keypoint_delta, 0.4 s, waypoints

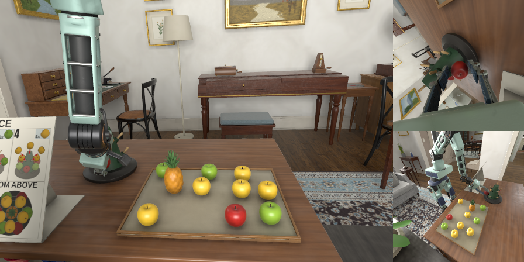R -312 337 713, -24 60 76, -14 75 -64, 57. Base. Camera 417, -2 33 94, 100 5 0

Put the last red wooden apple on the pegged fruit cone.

R585473414570520501493509492
